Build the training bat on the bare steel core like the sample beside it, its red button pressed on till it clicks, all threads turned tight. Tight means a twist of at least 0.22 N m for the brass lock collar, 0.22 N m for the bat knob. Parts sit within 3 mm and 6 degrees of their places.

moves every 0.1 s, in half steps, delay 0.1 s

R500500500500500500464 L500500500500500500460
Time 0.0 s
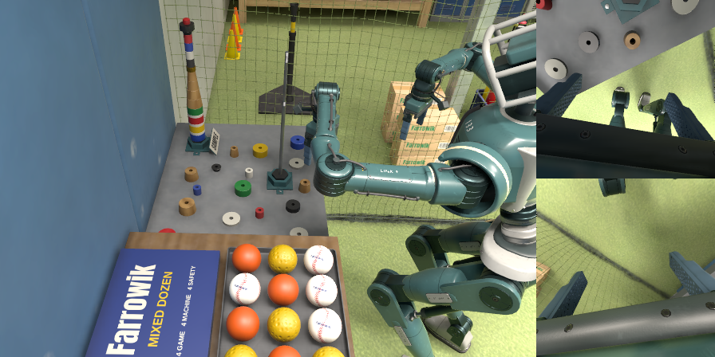C542 R628713552499600500435499424110e684669602 L546714518499600500565501576110e545670444

R507502509498506498500 L503494494500504500460
R516504522497516494500 L505486486500508500460
R538510544489534489500 L513468473502516502460
R560514564480554482500 L518452460506524505460
R572518571472568481500 L525440446509526507460
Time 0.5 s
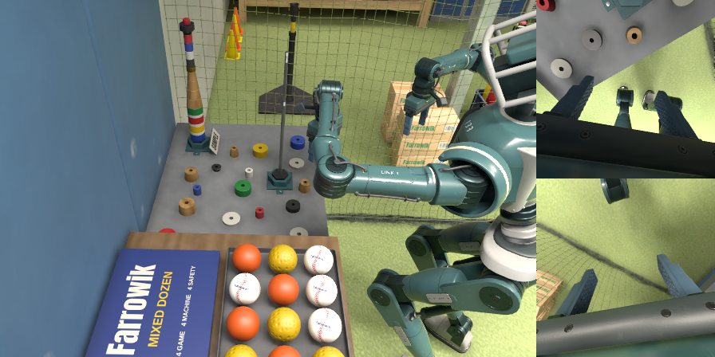C542 R633715559505600494423500437076e690670603 L548709514498600501571500570077e544669441

R572520565463576482500 L528434440511522507460
R559526554459578488500 L528434438515510507461
R540530546454576496500 L528432440519500510500
R510536543455576504500 L528432442523490512500
R482544546457578510500 L527428446527484513500
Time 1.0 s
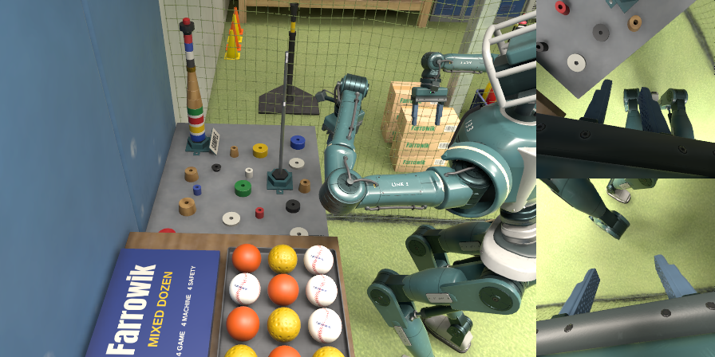C542 R648721574497589455400497500074e722675600 L555692499490598516578498562032e547664423

R461552551463576513500 L527432448525486514500
R449556555467576511500 L525434450518490520500
R453548548475562506500 L518448460510496519500
R469534535486542503500 L511466471505502515500
R482518518494524501500 L504484484501504508500e509490485
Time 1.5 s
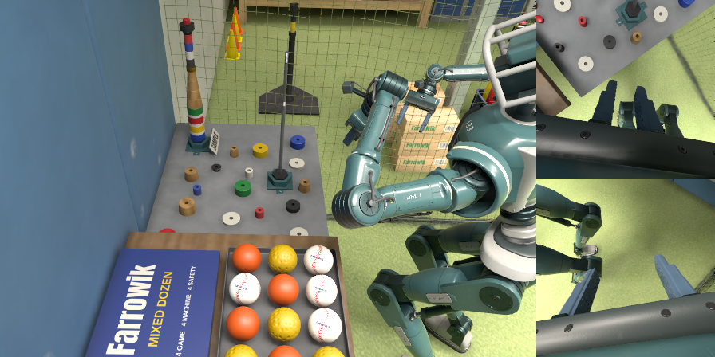C542 R639733586460573444418499557074e732679595 L561676487475592531573497568024e552661408

L501494492500502504500
L500498500
hold
hold
R500500500
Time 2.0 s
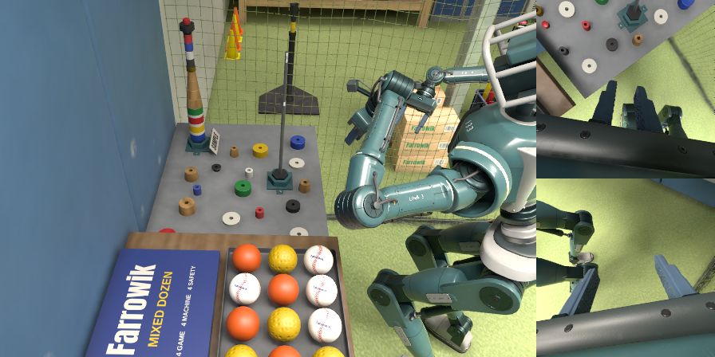C542 R636735588454571447425500566074e732679595 L562674485472591532575500567024e553659406

B500500501
B501502508
B502505521
B504509536
B506512549
B507515560
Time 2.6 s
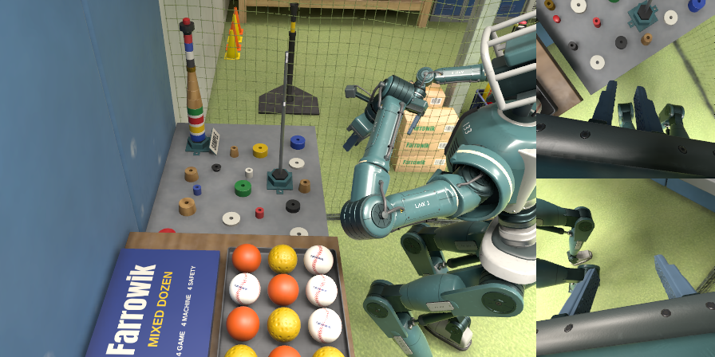C542 R626735585458571444420500560074e723679597 L559674476470591529569500572024e555659399

B507517568
L500500498 B507518574
B508519577
B508519576
B508518573
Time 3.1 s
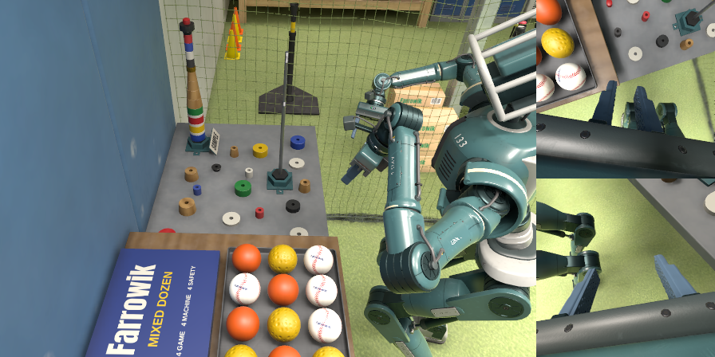C542 R594735567472571435408500540074e683679602 L553674446464591522551500586024e569659368

B507516568
B506514559
B505512548
B504509536
B502505522
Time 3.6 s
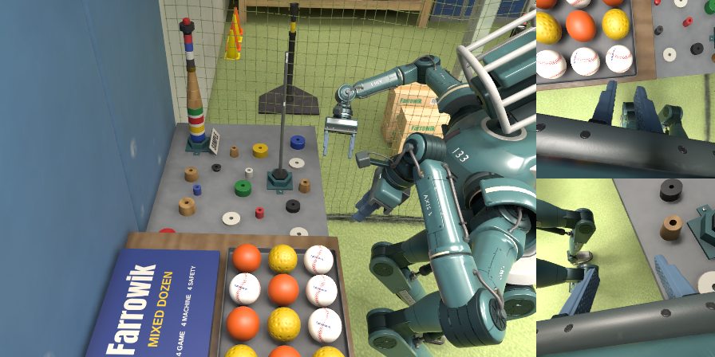C542 R567735543488571431402500518074e645679598 L555674416460591513530500595024e589659344

hold
hold
hold
hold
hold
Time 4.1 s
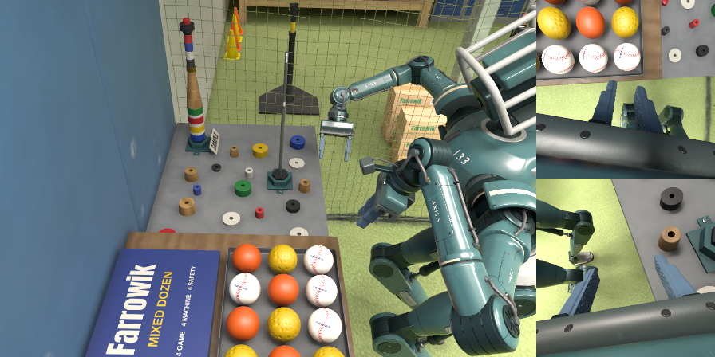C542 R563735539490571430401500514074e639679596 L556674412459591511526500596024e592659340

R493502513
R483504529
R471506553500504500500
R463508575500508500500
R459508595500514500500
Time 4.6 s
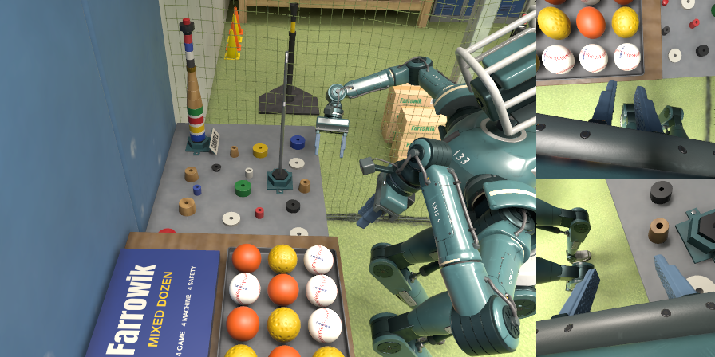C542 R560736545490571430401500515074e638680596 L556674411459591511526500596024e592659340

R458510604500520500500
R462508607500524500500
R464506607500528500500
R465504611500532500500
R467506611502534500500
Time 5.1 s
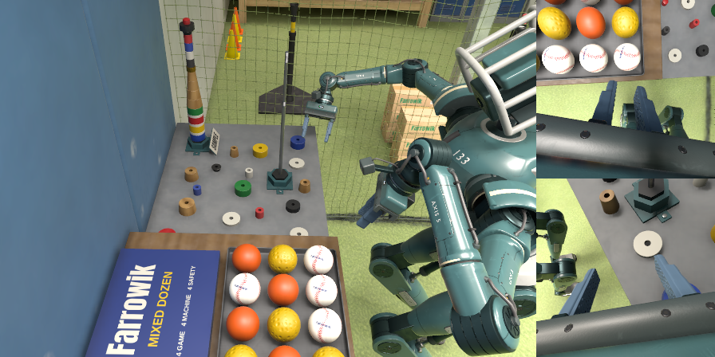C542 R549738574475571434406500535074e634682595 L556674411459591511526500596024e592659340

R468508599502532500500
R472512584502528500500
R479518552500520500500
R485518527
R493512509502504500500
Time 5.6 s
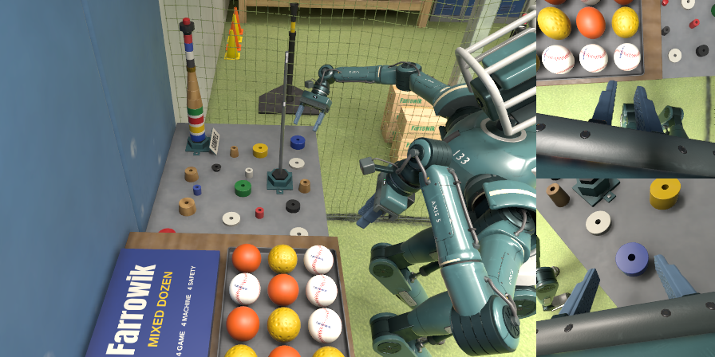C542 R542741595461571441417501556074e629685594 L556674411459591511526500596024e592659340

hold
hold
hold
R489502487
R480504474
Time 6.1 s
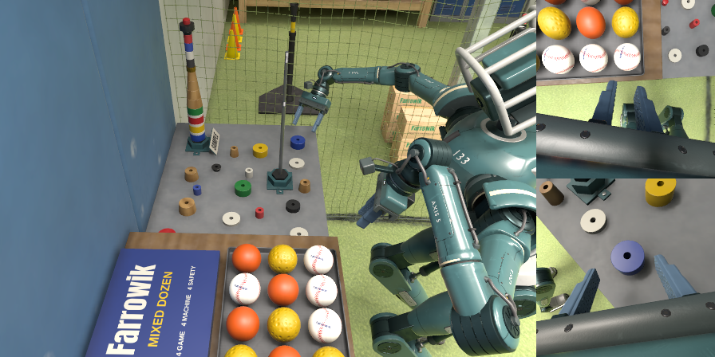C542 R541742596460571442418500557074e628685593 L556674411459591511526500596024e592659340

R473510463500500502500e488500497
R471520463e482504494
R479540472
R489558485
R496556496
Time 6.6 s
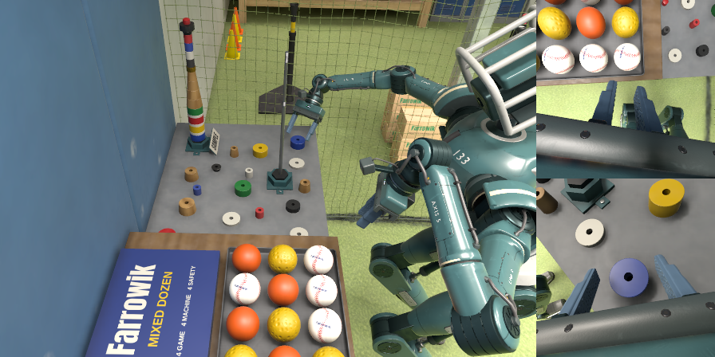C542 R535747588460571442418499557074e625687592 L556674411459591511526500596024e592659340

R498540500
R500522500
hold
hold
hold
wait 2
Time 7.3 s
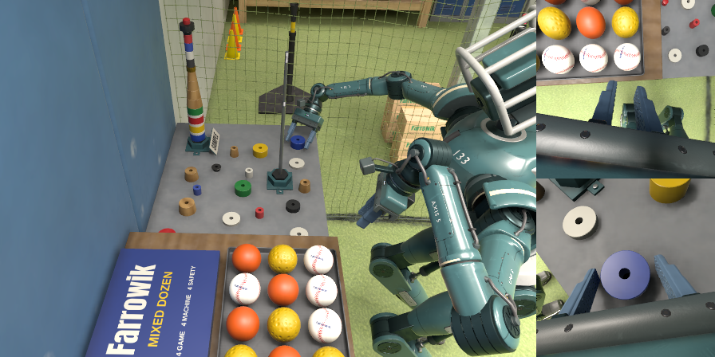C542 R535756587459571442418500557074e622691590 L556674411459591511526500596024e592659340

R500502500
R500506500
R500510500
R500510500
R500500500
hold
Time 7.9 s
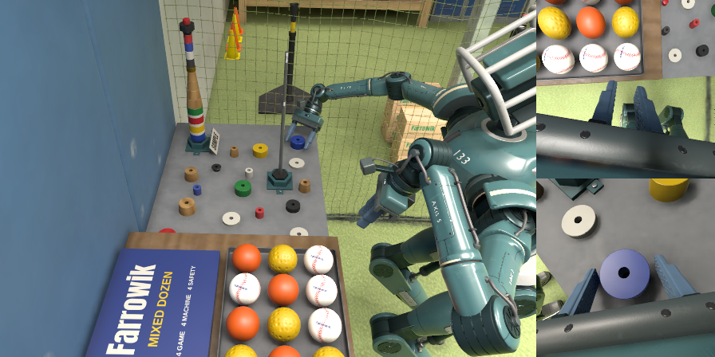C542 R535756587459570442418500557074e622692590 L556674411459591511526500596024e592659340

hold
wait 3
R500494500
R502490500498500498467
hold
R500498502
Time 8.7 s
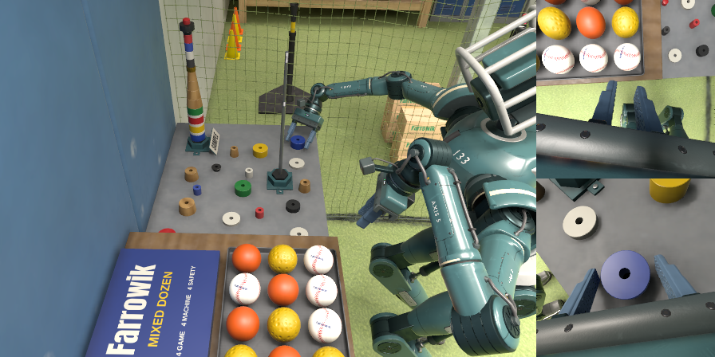C542 R535755587460571442418500557071e622691590 L556674411459591511526500596024e592659340

hold
hold
hold
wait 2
R500484500
R500466500
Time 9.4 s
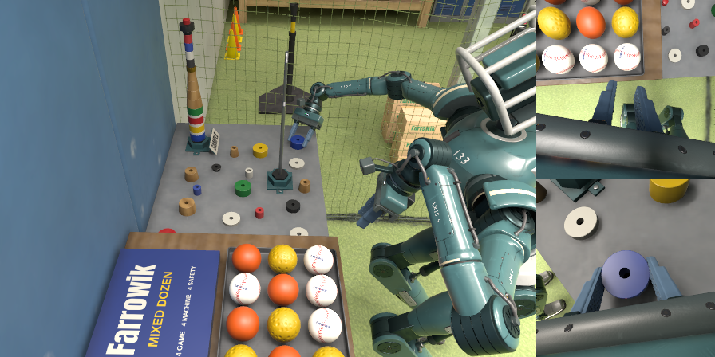C542 R535755587460571442418501557055e622691590 L556674411459591511526500596024e592659340

R498438498
R496418496500502500500
R496398496
R495392493500504500500
R491388489500506502500
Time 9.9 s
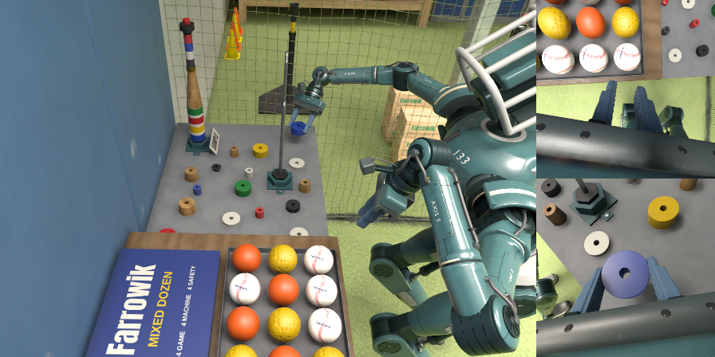C542 R535735586459571442419501558055e626684593 L556674412459591511526500596024e592659340

R491390487498506500500
R489388485498506500500
R488390481500506500500
R486390479500508500500
R486392477500508500500e492468499
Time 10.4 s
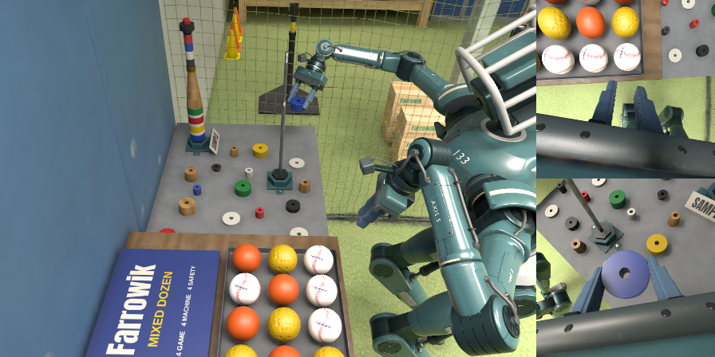C542 R532709583456571444422501562055e629676595 L556674412459591511526500596024e592659340

R485392472500508502500e486468497
R485394468500508502500e482468494
R485396466500510500500
R485394464500512500500
R484396460500512500500
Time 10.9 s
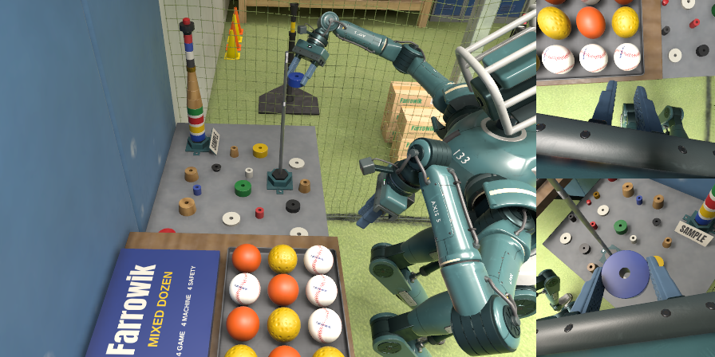C542 R528681576452571448427500569055e625668594 L556674411459591511526500596024e593659340

R484398458500512500500
R482400454500514500500
R482402452500516502500
R483404446500516502500e470450475
R485406442500516500500
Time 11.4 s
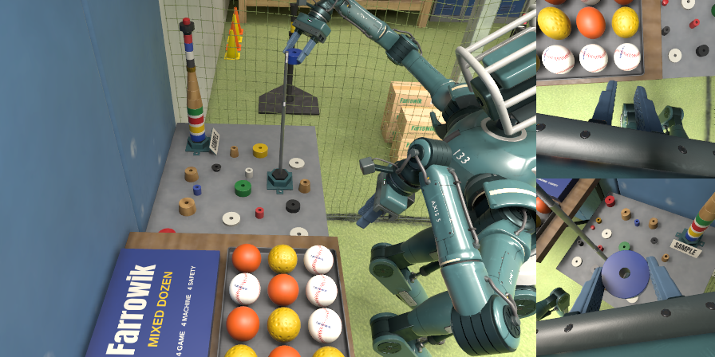C542 R524652563445571455437500578055e616658589 L556674411459591511526500596024e593659340

R486410438500518500500
R484414432500520500500
R483426428500522500500
R483440426500522502500
R484466434500516502500
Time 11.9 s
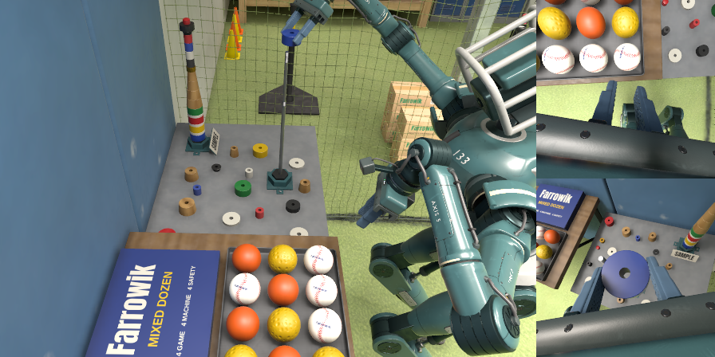C542 R520631546439571466452501588055e608644580 L556674411459591511526500596024e592659340

R485490448500510500500
R485512466
R488522481
R493518493
hold
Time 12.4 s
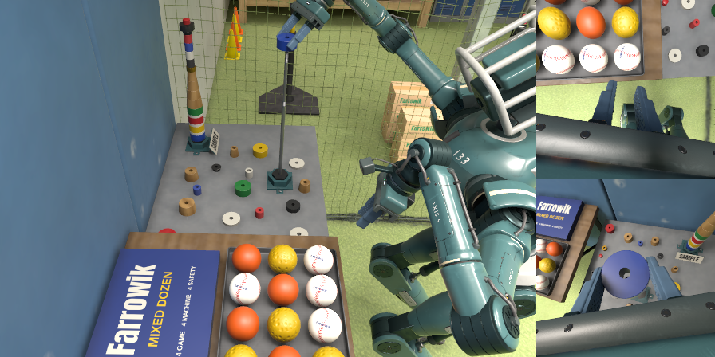C542 R516631535436571470458500591055e604640575 L556674411459591511526500596024e592659340

hold
hold
R502500500
R504504498
R506508497
R504510498
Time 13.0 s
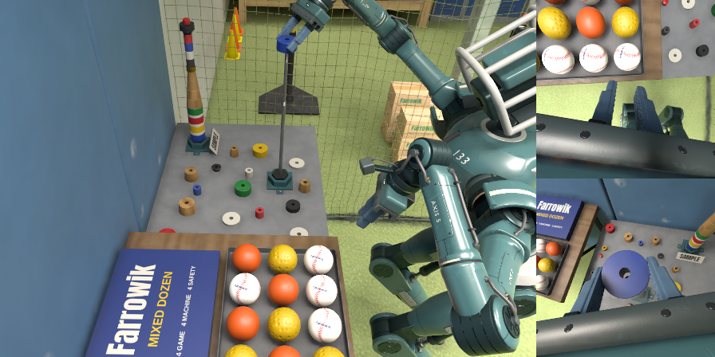C542 R516632535436571470458501591055e604641575 L556674411459591511526500596024e592659340

R500510500
R500512500
R500512500
R502510500
R500508500
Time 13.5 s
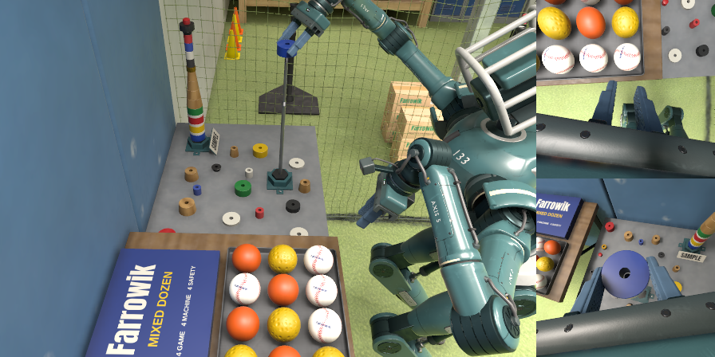C542 R516635535436571470457501590055e604643577 L556674411459591511526500596024e592659340

hold
R500502500
hold
hold
R500514500
R500534500
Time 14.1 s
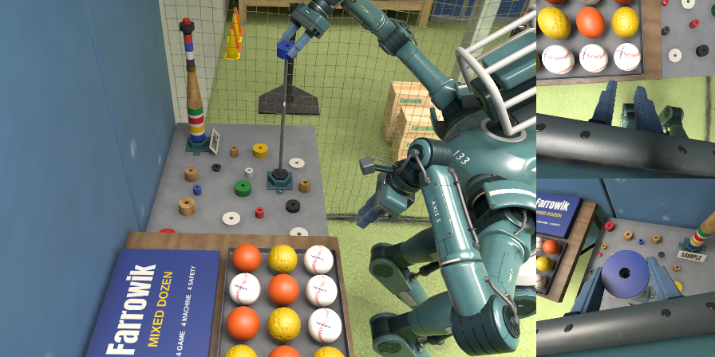C542 R516636535436571470457501591055e605644578 L556674411459591511526500596024e592659340

R500564500e516528524
R500584500e523538530
R500602500e525548533
R500610500e521550528
R502616500e524550526
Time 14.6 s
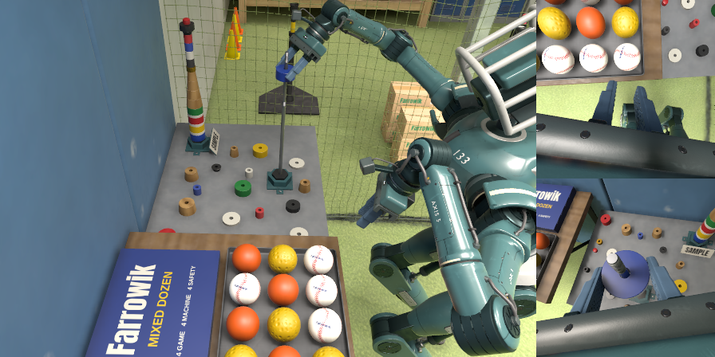C542 R516656535436571470458500591055e609652583 L556674411459591511526500596024e592659340

R502616500e522548522
R500614500e524544520
R500614500e517538514
R500614500
R500612500
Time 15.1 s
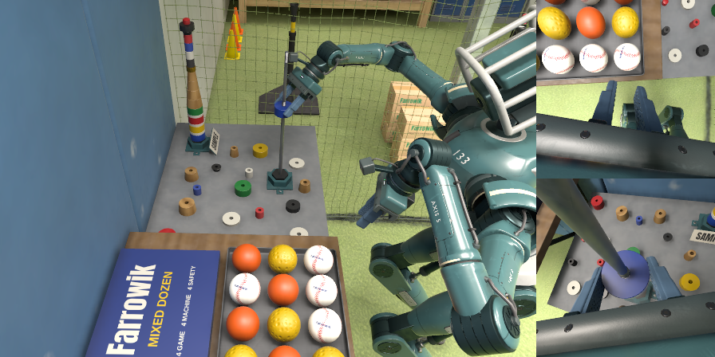C542 R516687535436571470458500591055e614664589 L556674411459591511526500596024e592659340

R500614500
R502616500
R500614500
R500612500
R500612500e494530495
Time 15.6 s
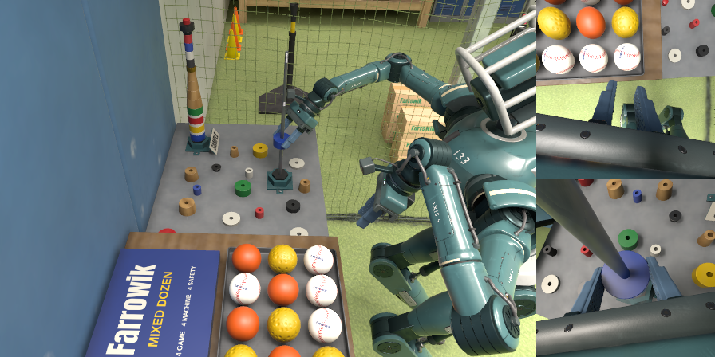C542 R516717535436571470457501590054e616674590 L556674411459591511526500596024e592659340

R502612500
R500598500
R500582500
R500558500
R502538500500500500520
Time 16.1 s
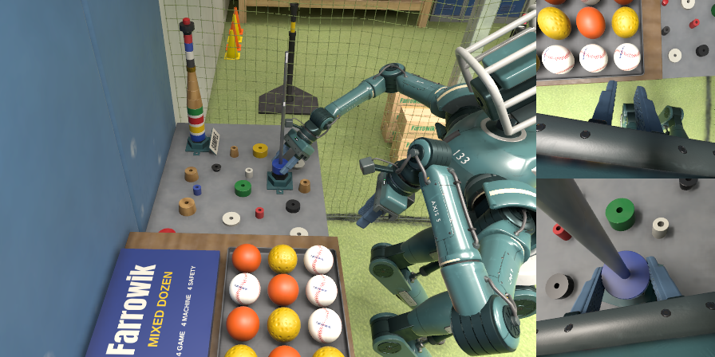C542 R516743535436571469457501590054e614683588 L556674412459591511526500596024e592659340

R500516500
R502506500
hold
hold
R500500500
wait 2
R512496505
